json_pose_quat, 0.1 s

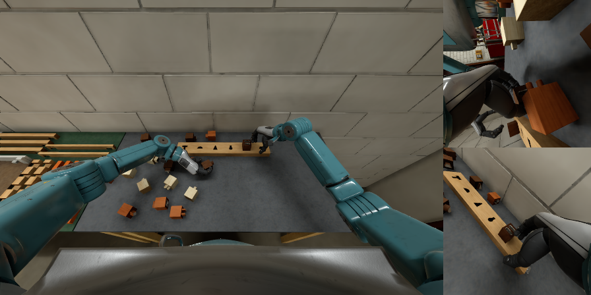R 528 -167 104, -7 16 -98, 95 31 -2, 53, tips 15 13 125, 21 80 125, 4 80 125. L 464 73 32, 41 -65 -64, 84 53 0, 36, tips 16 -21 124, 21 -71 125, 4 -72 125. Base. Camera 107 0 641, 61 0 -79, 0 -100 0
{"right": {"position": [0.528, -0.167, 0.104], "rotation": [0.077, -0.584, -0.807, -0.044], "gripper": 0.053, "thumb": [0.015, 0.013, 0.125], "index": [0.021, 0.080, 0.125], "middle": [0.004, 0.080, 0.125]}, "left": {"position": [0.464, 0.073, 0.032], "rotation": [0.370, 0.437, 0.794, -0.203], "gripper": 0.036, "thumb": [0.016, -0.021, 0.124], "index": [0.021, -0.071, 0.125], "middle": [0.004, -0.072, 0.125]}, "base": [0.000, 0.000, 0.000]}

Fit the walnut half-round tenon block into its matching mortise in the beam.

{"right": {"position": [0.501, -0.179, 0.105], "rotation": [0.028, -0.478, -0.878, -0.004], "gripper": 0.059, "thumb": [0.015, 0.010, 0.125], "index": [0.021, 0.084, 0.125], "middle": [0.004, 0.084, 0.125]}, "left": {"position": [0.464, 0.073, 0.043], "gripper": 0.020, "thumb": [0.017, -0.047, 0.117], "index": [0.020, -0.055, 0.121], "middle": [0.004, -0.064, 0.122]}}
